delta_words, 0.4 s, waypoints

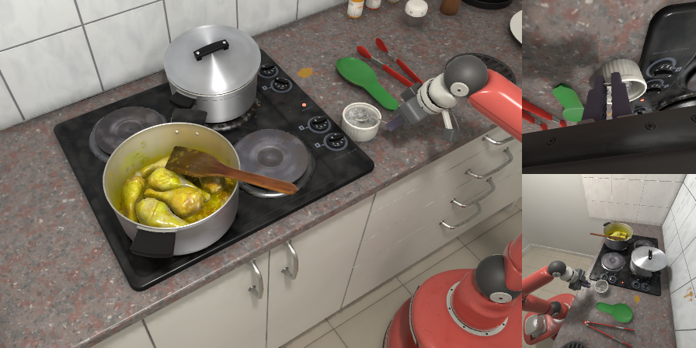R 303 813 800, -35 88 32, -75 -6 -66, 8. Camera 1785, 0 78 63, 100 0 0

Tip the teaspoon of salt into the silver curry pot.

R left 1 down 10 near 6 tipaway 14 ccw 5 close 8
